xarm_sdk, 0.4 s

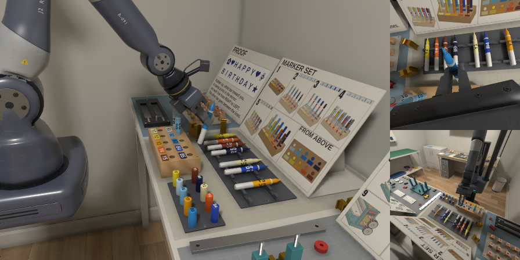R 501 65 135, 60 9 -79, 18 -98 3, 14. Base. Camera 247 -653 441, 27 87 -41, 96 -29 2
arm.set_servo_cartesian([501.4, 64.9, 134.7, 177.9, -37.3, 11.8])
arm.set_gripper_position(106)
base.move(0.0, 0.0, 0.0)

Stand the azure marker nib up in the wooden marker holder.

arm.set_servo_cartesian([461.4, 111.7, 133.7, 178.6, -53.8, 17.2])
arm.set_gripper_position(0)
base.move(0.0, -0.1, 0.0)
